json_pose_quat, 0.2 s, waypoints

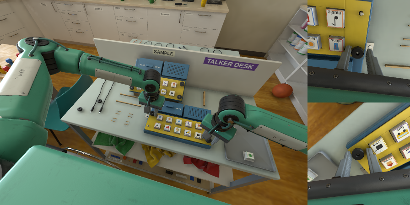R 420 -152 52, -1 0 -100, 44 90 0, 33. L 493 127 49, 0 0 -100, 9 100 0, 32. Base. Camera 131 20 573, 63 17 -76, 26 -97 0
{"right": {"position": [0.420, -0.152, 0.052], "rotation": [0.006, -0.227, -0.974, 0.001], "gripper": 0.033}, "left": {"position": [0.493, 0.127, 0.049], "rotation": [0.002, -0.044, -0.999, 0.000], "gripper": 0.032}, "base": [0.000, 0.000, 0.000]}

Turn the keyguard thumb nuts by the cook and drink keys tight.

{"right": {"position": [0.420, -0.153, 0.053], "rotation": [0.002, -0.016, -1.000, 0.000]}, "left": {"position": [0.493, 0.127, 0.050], "rotation": [0.002, 0.194, -0.981, 0.001]}}
